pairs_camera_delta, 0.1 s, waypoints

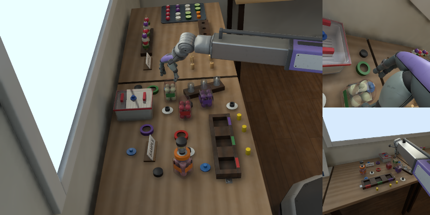R 35 -142 1638, 9 77 63, -68 -41 60, 64, tips 15 8 122, 24 87 123, 6 87 123, -8 32 78, -18 32 71. Base. Camera 1071, -9 -77 -64

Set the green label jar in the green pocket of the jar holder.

position x=+3 y=+26 z=+22 rotation rx=+0.1 ry=-0.2 rz=+0.2 grip=+1 thumb thumb_x=+0 thumb_y=-1 thumb_z=+0 index index_x=+0 index_y=+0 index_z=+0 middle middle_x=+0 middle_y=-1 middle_z=+0 ring ring_x=+0 ring_y=+0 ring_z=+0 little little_x=+1 little_y=+1 little_z=+0 | base forward=+0 left=+0 turn_left=+0.0
